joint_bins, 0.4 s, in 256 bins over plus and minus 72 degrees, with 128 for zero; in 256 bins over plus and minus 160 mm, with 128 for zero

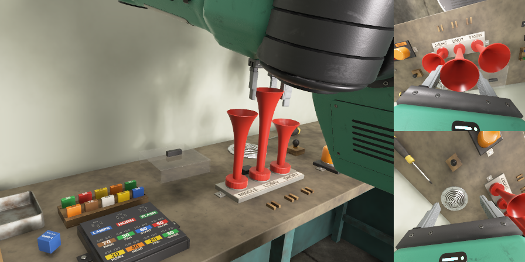R joints 81 54 -81 99 -95 93 -23, 607 -321 201, 1 0 -100, -92 39 -1, 93. L joints 101 3 -96 98 -81 83 73, 475 -121 256, 2 -1 -100, 35 94 0, 76. Torso joints 689. Base. Camera -103 508 412, 78 -55 -30, -56 -83 4

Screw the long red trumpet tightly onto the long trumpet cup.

128 128 128 128 128 128 128 216 126 128 130 128 126 131 44 166 127 128 128 128
